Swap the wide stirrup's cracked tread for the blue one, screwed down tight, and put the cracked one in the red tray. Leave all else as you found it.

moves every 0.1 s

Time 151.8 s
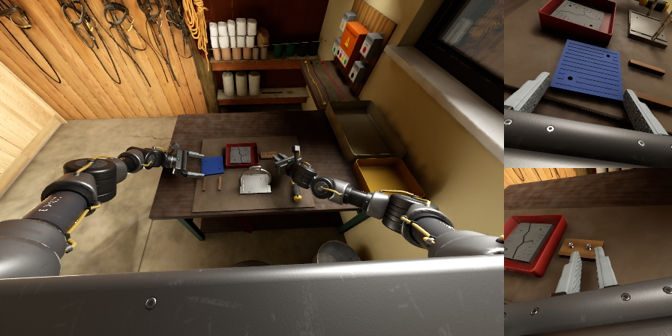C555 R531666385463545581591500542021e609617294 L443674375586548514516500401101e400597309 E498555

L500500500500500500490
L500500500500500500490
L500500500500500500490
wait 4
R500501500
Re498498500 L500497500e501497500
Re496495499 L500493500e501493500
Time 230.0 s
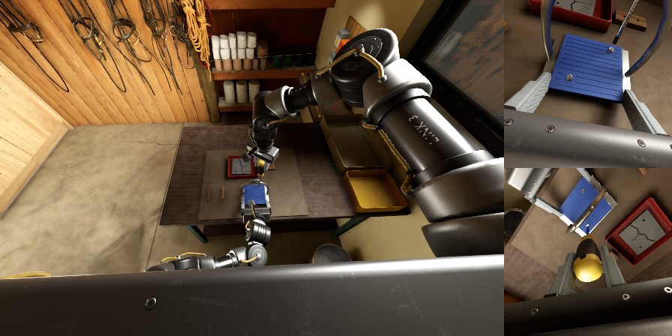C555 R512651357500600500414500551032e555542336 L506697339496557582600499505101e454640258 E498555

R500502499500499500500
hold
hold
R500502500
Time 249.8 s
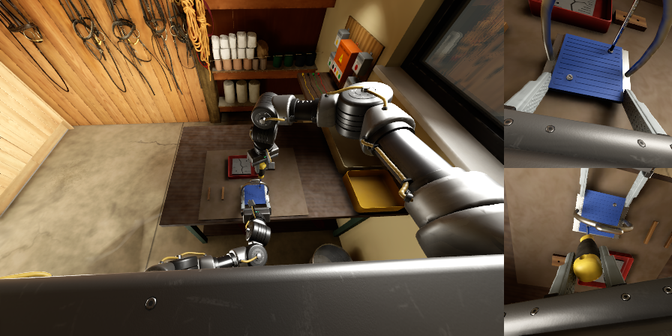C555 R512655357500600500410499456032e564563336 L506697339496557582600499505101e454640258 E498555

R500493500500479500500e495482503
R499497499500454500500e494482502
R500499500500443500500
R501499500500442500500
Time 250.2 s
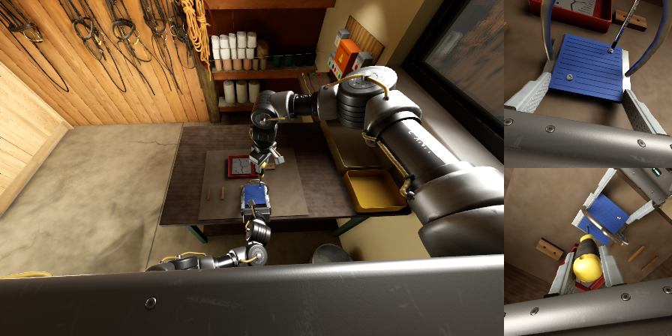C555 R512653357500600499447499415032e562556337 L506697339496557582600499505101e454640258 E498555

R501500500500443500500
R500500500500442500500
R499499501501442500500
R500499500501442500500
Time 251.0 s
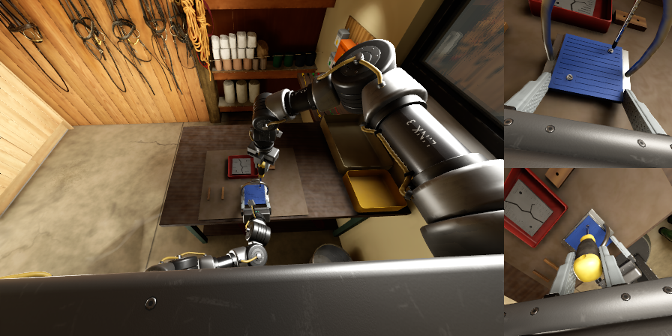C555 R512653358500600500593500462032e557546337 L506697339496557582600499505101e454640258 E498555

R500500500500443500500e500501500
R500500500501442500500e500499500
R499499500501441500500e500499500
R499500499500442500500e500500500
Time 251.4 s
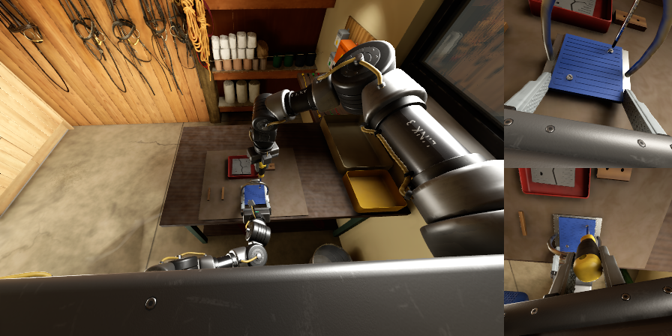C555 R512653358500600501588499547032e557546337 L506697339496557582600499505101e454640258 E498555

R499500500500443500500e500500500
R500499500500442500500e500498500
R500499499500441500500e500499500
R499499499500441500500e500500500
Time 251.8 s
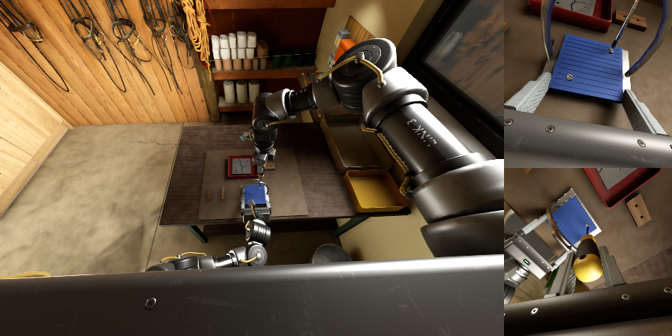C555 R512653358500600500522500598032e557546337 L506697339496557582600499505101e454640258 E498555

R499500500500442500500e500502500
R500500500500446500500e500499500
R500499500500466500500
R500499499500488500500
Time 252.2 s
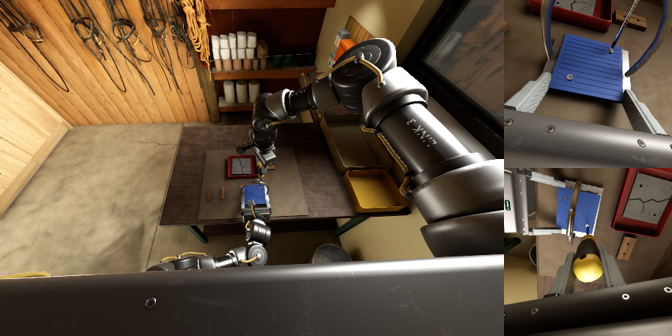C555 R512653358500600500452500588032e556545337 L506697339496557582600499505101e454640258 E498555

R500499499500498500500
hold
hold
R500502499
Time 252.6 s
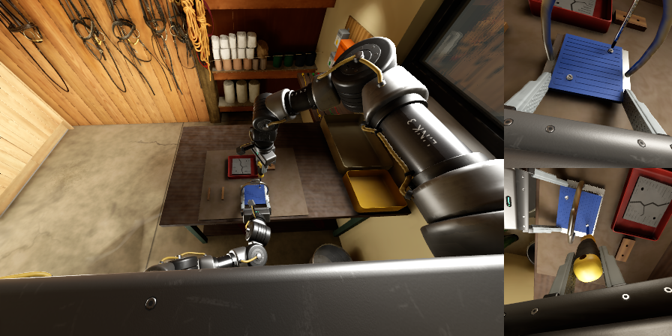C555 R512653358500600500450500587032e556545337 L506697339496557582600499505101e453640258 E498555

R500503499
R500505499
R500506500500504500500
R500504500500524500500
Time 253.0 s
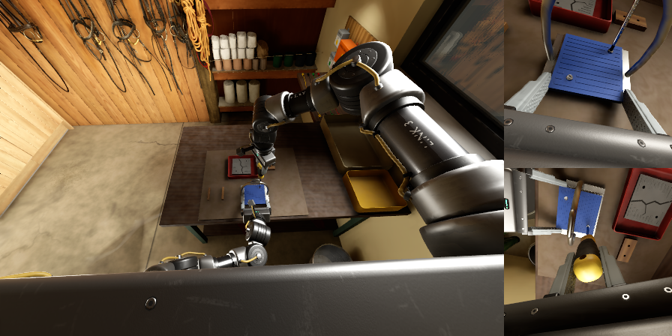C555 R512655358500600500456500590032e556547337 L506697339496557582600499505101e454640258 E498555

R500502500500546500500
R501502500500556500500
R502502500500559501500
R502502500500559501500
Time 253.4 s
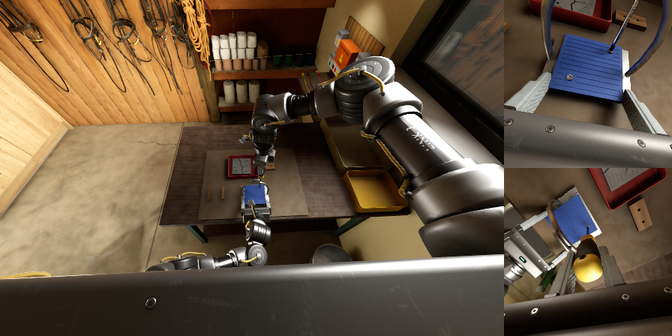C555 R512655357500600500536500593032e560553337 L506697339496557582600499505101e454640258 E498555

R501502500500559500500
R501502500500558500500
R501502500500559500500
R501502500500559500500
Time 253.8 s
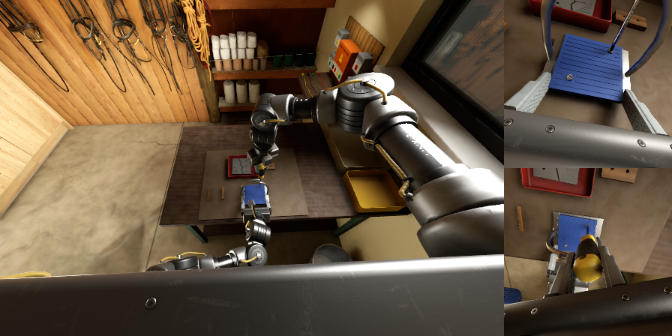C555 R512655357500600501594500533032e563559337 L506697339496557582600499505101e454640258 E498555

R501502500500559500500e501513499
R501502500500559500500e501506499
R500502500500559500500e498503500
R500502500500559500500e499503500
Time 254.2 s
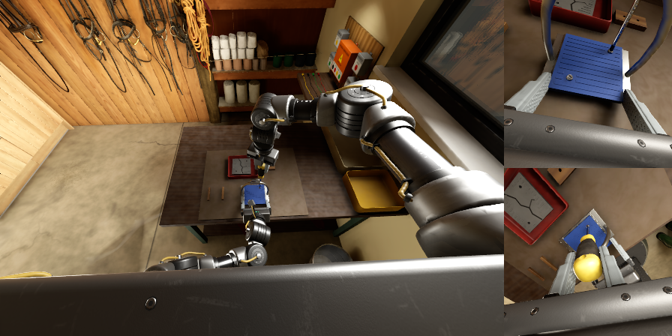C555 R512655358500600500586500449032e563563336 L506697339496557582600499505101e454640258 E498555

R500502500500559500500e499502500
R500502500500559500500e499502500
R500502500500559500500e499501500
R500502500500559500500e499499500
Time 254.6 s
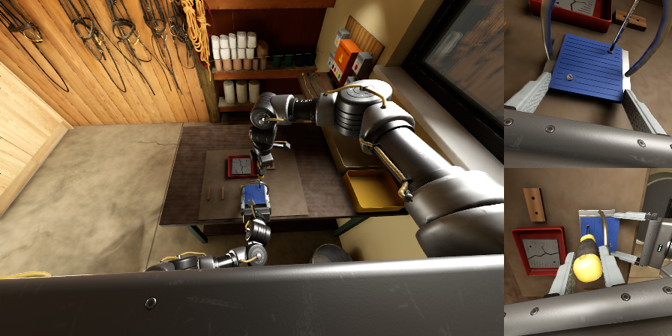C555 R512655358500600500516500401032e563563336 L506697339496557582600499505101e453640258 E498555

R500502500500559500500e499500500
R500502500500559500500e499502500
R501502500500559500500e501503500
R501502500500559500500e501501500
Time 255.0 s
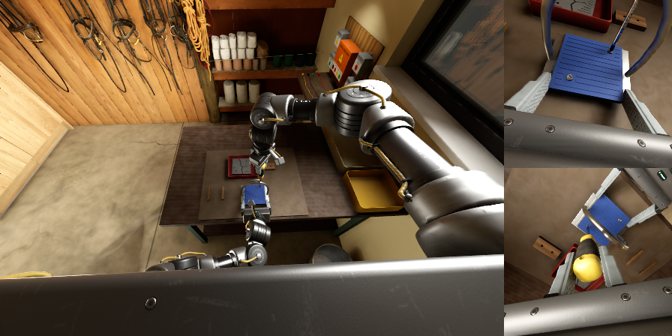C555 R512655358500600500434500425032e563563336 L506697339496557582600499505101e454640258 E498555

R501502500500555500500
R501498500500535500500e502500500
R501494500500509500500
R501493500500478500500e499484502
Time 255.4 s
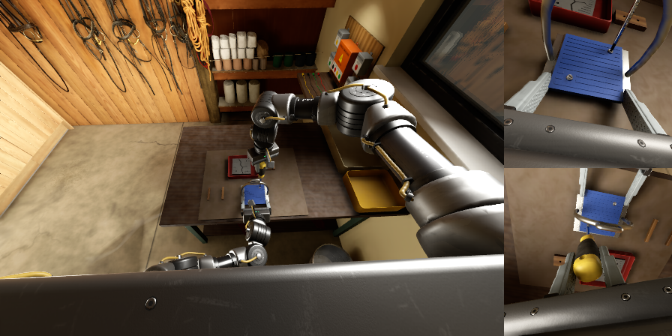C555 R512654357500600500413500452032e564562336 L506697339496557582600499505101e453640258 E498555

R500496499500454500500e495480502
R500498500500444500500e495483501
R500499500500442500500
R500500500500443500500
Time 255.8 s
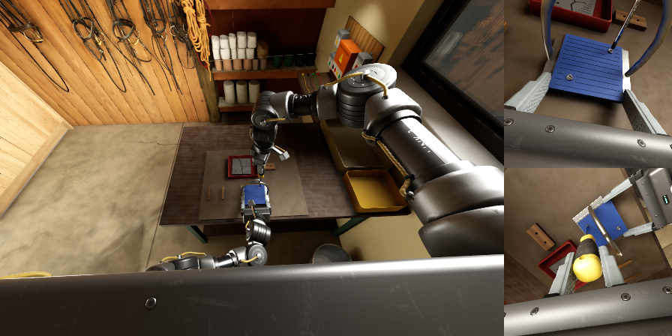C555 R512653357500600499477499403032e562555337 L506697339496557582600499505101e454640258 E498555

R500500500501442500500
R500500500501442500500
R500499500500442500500
R500499500500442500500e491484499
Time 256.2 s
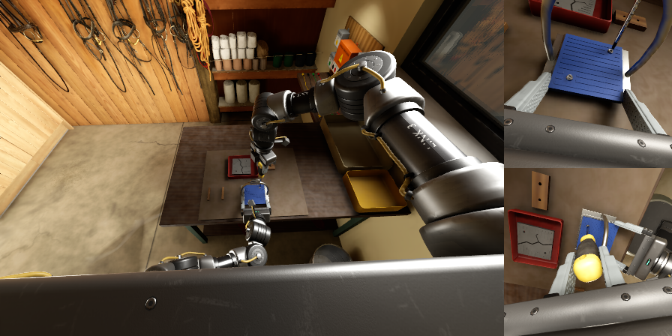C555 R512654358500600500559500419032e559550337 L506697339496557582600499505101e454640258 E498555

R500499500500442500500
R500499500501442500500e496493499
R500500500501442500500e501500500
R500500500500442500500e499499500
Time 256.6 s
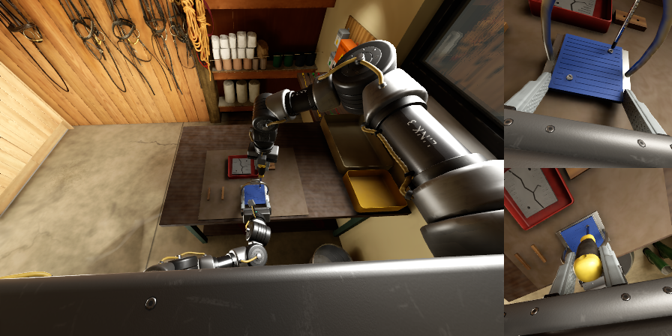C555 R512653358500600500600500493032e557546337 L506697339496557582600499505101e453640258 E498555

R500499500500441500500e499497500
R499499500500441500500e500501500
R499500500500442500500e501503500
R500500500500442500500e499497500
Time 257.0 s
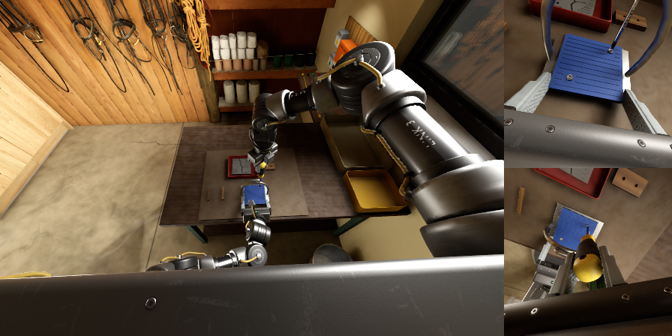C555 R512654358500600500569500572032e557546337 L506697339496557582600499505101e454640258 E498555

R500499499500442500500e500498500
R499499499500442500500e501503500
R500500499500442500500e501502500
R500500500500442500500e499499500
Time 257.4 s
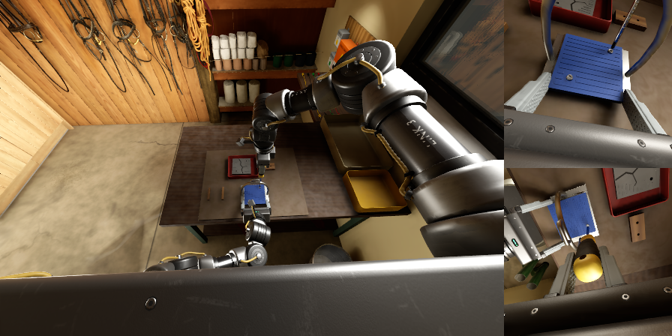C555 R512653358500600500490500599032e557546337 L506697339496557582600499505101e453640258 E498555

R500499499500446500500
R500499499500466500500
R500499499500487500500
R500500500
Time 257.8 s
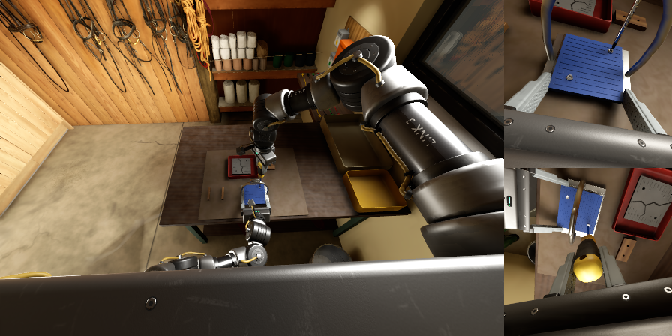C555 R512653357500600500450500586032e556544337 L506697339496557582600499505101e454640258 E498555

hold
hold
R499501500
R499503500e502506501
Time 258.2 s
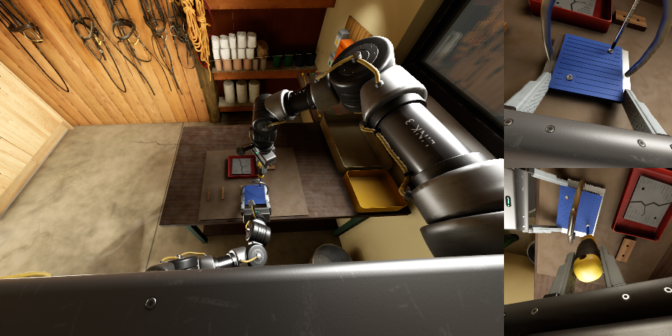C555 R512654358500600500450500587032e555545337 L506697339496557582600499505101e454640258 E498555

R500505500e503509501
R500506500500504500500e505514501
R500504500500523500500e507516501
R500503500500544500500
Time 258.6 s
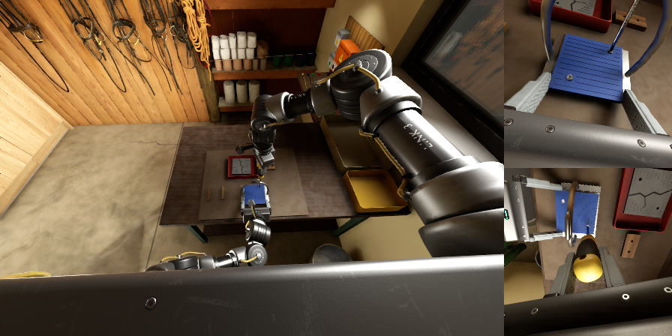C555 R512655358500600500471500596032e557550337 L506697339496557582600499505101e454640258 E498555

R501503500500555501500
R502503500501558501500
R501503500500558500500
R501503500500557500500e503512500
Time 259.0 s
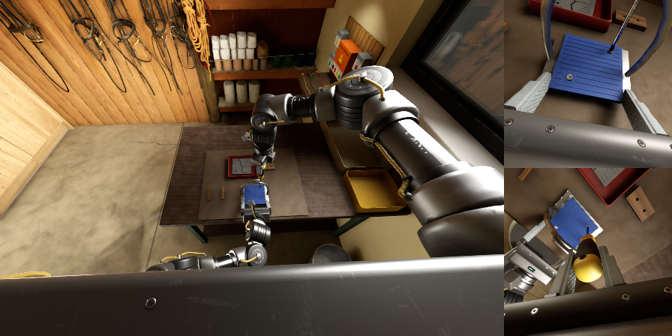C555 R512655358500600500553500585032e561557337 L505697339496557582600500505101e453640258 E498555

R501503500500557500500
R501503500500557500500
R500503500500558500500
R500503500500558500500
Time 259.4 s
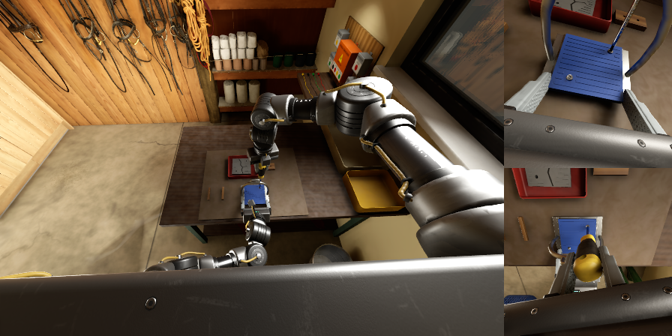C555 R512655358500600500598500518032e563561337 L505697339496557582600500505101e453640258 E498555

R500503500500558500500e501509499
R501503500500558500500e500501500
R501503500500558500500e498500501
R501503500500555500500e498501501
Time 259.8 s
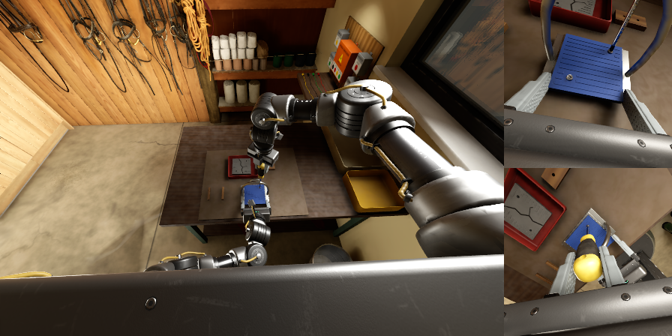C555 R512655358500600500579500439032e563563337 L506697339496557582600500505101e453640258 E498555

R501503501500535500500
R501503500500514499500
hold
hold
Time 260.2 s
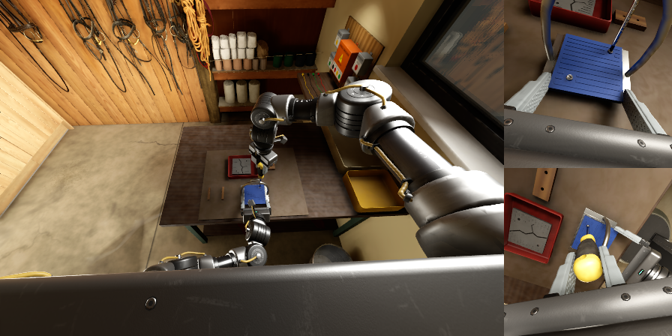C555 R512655358500600499565500424032e563563336 L506697339496557582600500505101e453640258 E498555

R501503500501516500500
R501503500501531500500e500501500
R501503500500536500500
R501503501500534499500e500501499
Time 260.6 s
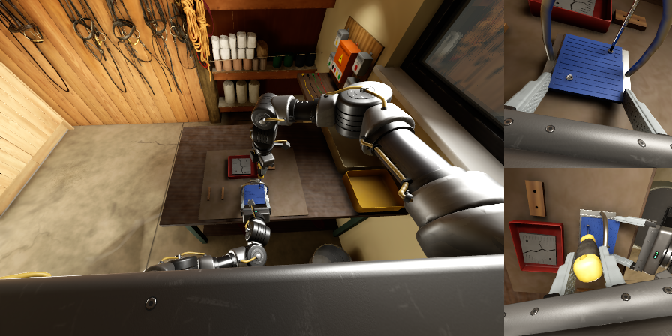C555 R512655358500600500531500405032e564563336 L505697339496557582600500505101e453640258 E498555

R501503500500523499500
hold
R501503500
hold
L500499500500499500510
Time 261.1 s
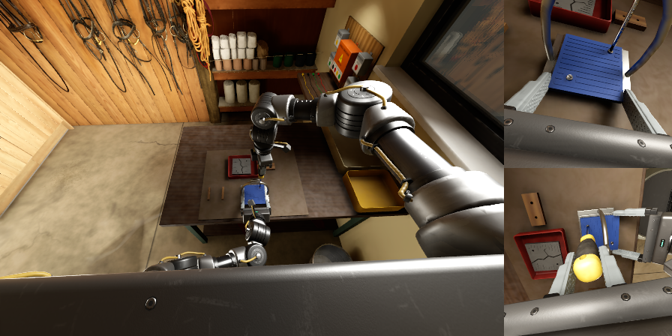C555 R512655358500600500519500402032e564563337 L506697339496557582600500505101e453640258 E498555

R501502500500500500500
R501500500500498500500
R501496500501496499500
R502492500501494499500
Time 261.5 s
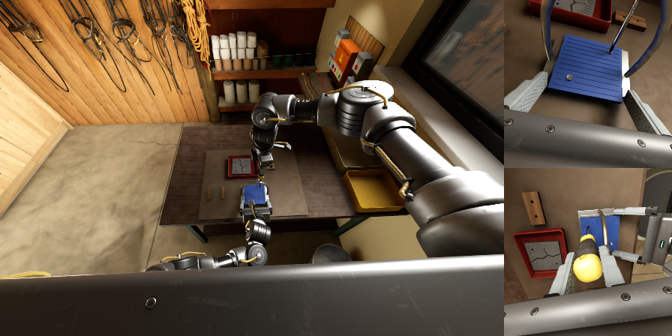C555 R512655357500600500522500402032e564563336 L506697339496557582600500505110e453640258 E498555

R508490501504492501500
R516492501507490503500
R528498501511486504500e545494498
R538505501515483505500e560498493 L501500499
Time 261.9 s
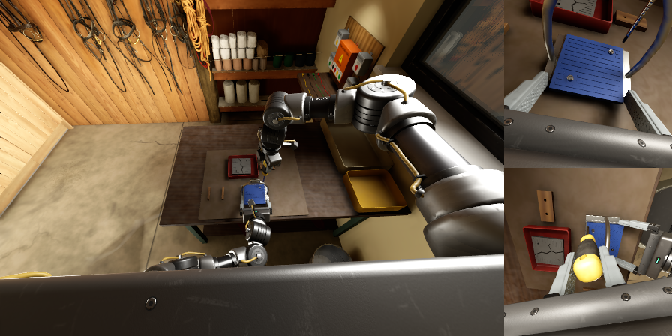C555 R520652358496599510537511408032e576560336 L506697339496557582600500506110e454640258 E498555

R544508501519480507500e571506485 L501499497
R547510501521479507500e578511476 L500497494
R546511500521479506500 L497492490500501500500
R543511499522480505500 L492488487501503500500
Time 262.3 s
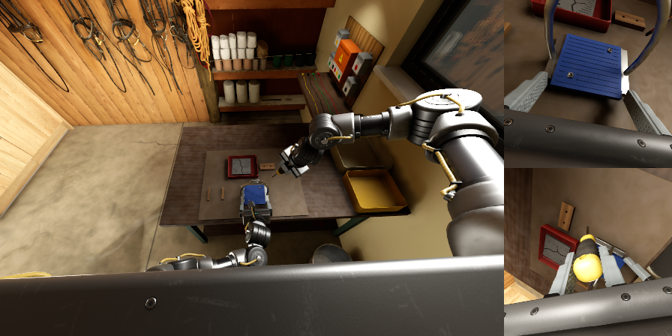C555 R538657359480591535560540430032e607564327 L505695336496557582600500505110e452640257 E498555

R538514499524481503500 L481484486502506499500
R531516500525483502500 L472481485502509499500
R521519501526486499500 L463479486502512499500
R513521503527490497500 L458478487503513499500
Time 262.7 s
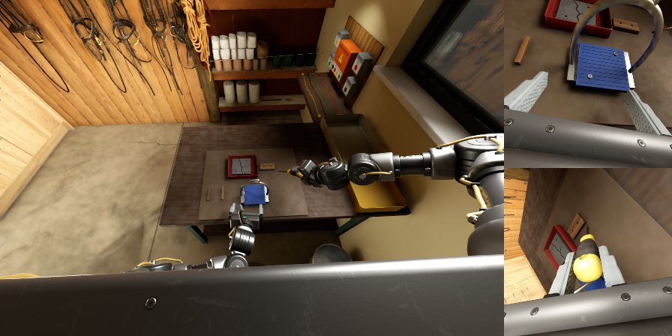C555 R551663359466574558572560466032e630577308 L494688330507556583600499492110e430642254 E498555

R507519505526495497500e499543479 L456476487503512499500
R503517506525499497500 L457475485502511500500
R498515505524502497500 L458475484501509500500
R496515501524503495500 L459474484500508501500
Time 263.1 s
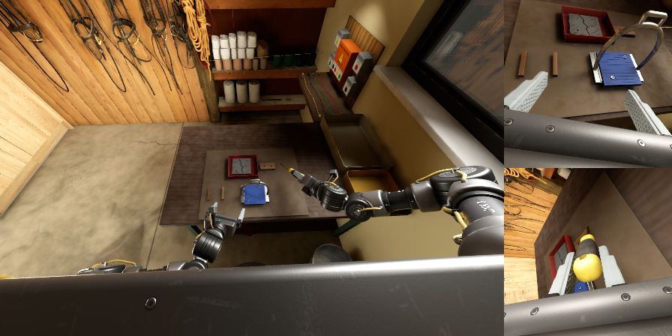C555 R554670361467551580576564491032e627595300 L476677323521554582597499476110e401635252 E498555

R495516491525503488500 L459474484499508501500
R493519481525503481500e458563468 L459474484499507501500
R492523471525504474500e455567451 L462476486498505501500
R493525464524505470500e450565439 L468479488498504501500
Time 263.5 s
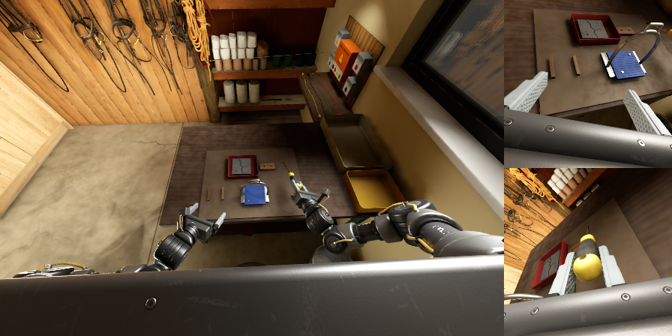C555 R552679354480526595590542508032e611621287 L459666316528556578594500467110e378622249 E498555

R495527465520506470500e447554438 L478485491499503501500
R496528470516507473500e445541444 L487491494
R496527479510505481500e450528457 L494496498500501500500
R497525488505503489500e459518470
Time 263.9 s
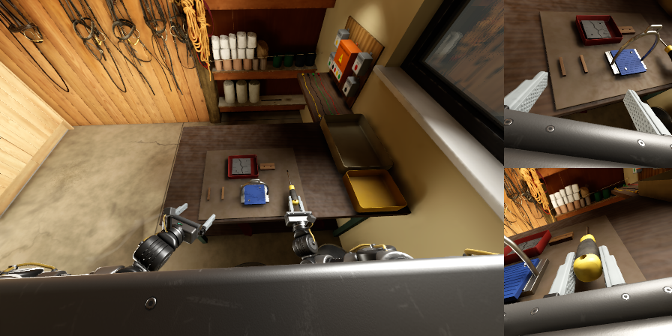C555 R551690342495507600600504505032e590639264 L452661314529557577593500464110e370614249 E498555

R498520495e470510482
R499515498500501499500e479506490
R500509499e488503494
R500505500e494502496
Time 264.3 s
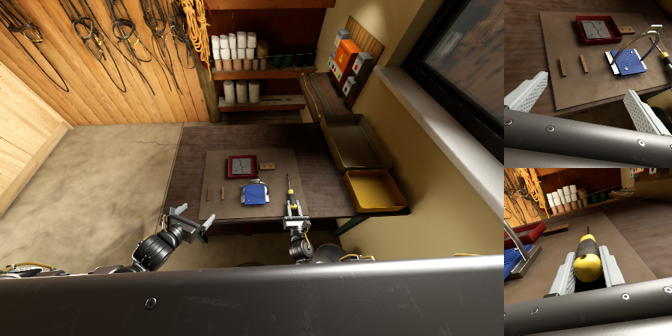C555 R551697340497506600600499503032e580642258 L452661314530557577593500464110e370614249 E498555

hold
R499500500
hold
hold
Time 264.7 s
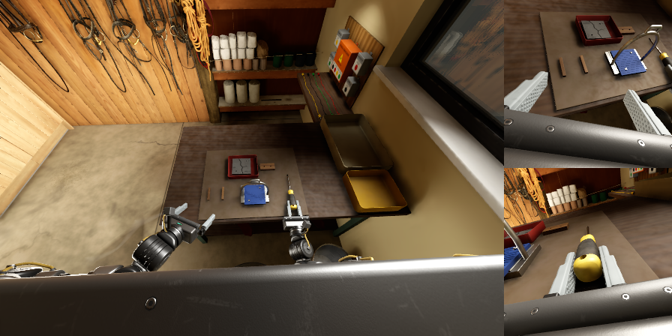C555 R551697340497506600600500503032e579642258 L452661314530557577593500464110e369614249 E498555

R500500500500499500540
R500500500500499500540
R500500500500500500540
R500500500500500500540
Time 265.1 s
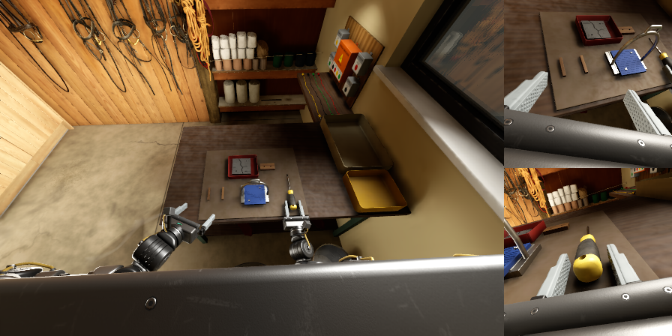C555 R551697340496505600600500504061e579642258 L452661314530557577593500464110e370614249 E498555

R500500500500500500540
R500500500500500500538
hold
hold
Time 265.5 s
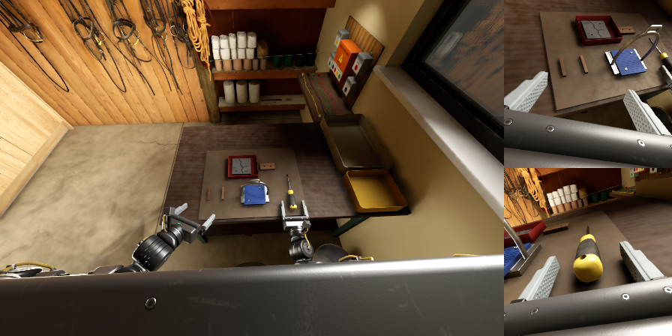C555 R551697340496505600600500504095e579642258 L452661314530557577593500464110e370614249 E498555

hold
hold
R500499499
R500499496
